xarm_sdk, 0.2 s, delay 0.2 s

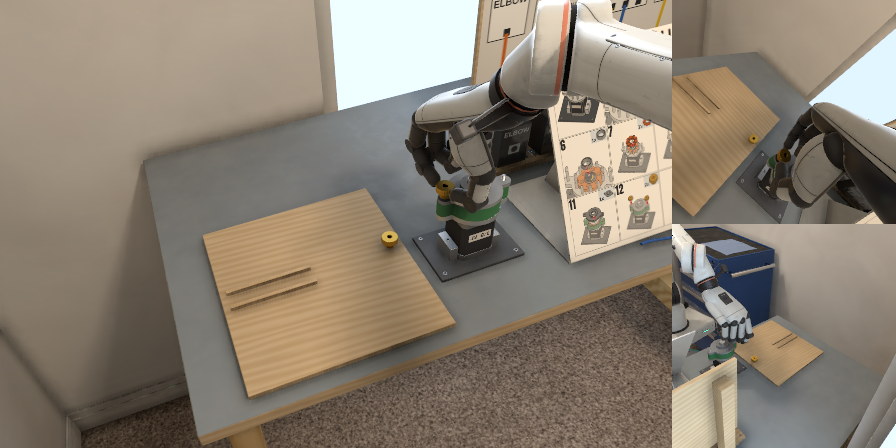R 567 -111 122, 0 -2 -100, 100 0 0, 14, tips 24 42 155, 24 92 157, 9 62 103, -14 57 89, -31 55 83. Camera 107 315 635, 65 -35 -67, -53 -85 -7
arm.set_servo_cartesian([567.2, -111.1, 121.9, -179.9, 1.0, 90.0])
arm.set_gripper_position(88)
arm.move_thumb(24.1, 41.5, 154.7)
arm.move_index(24.3, 92.0, 156.6)
arm.move_middle(9.0, 61.9, 103.4)
arm.move_ring(-13.8, 57.5, 88.5)
arm.move_little(-30.6, 55.5, 82.9)

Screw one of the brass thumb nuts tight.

arm.set_servo_cartesian([569.8, -110.3, 122.1, -180.0, 0.6, 115.8])
arm.move_thumb(24.1, 41.4, 154.7)
arm.move_index(24.4, 91.3, 156.4)
arm.move_middle(9.0, 62.0, 105.3)
arm.move_ring(-13.8, 57.5, 92.6)
arm.move_little(-30.2, 55.6, 83.5)
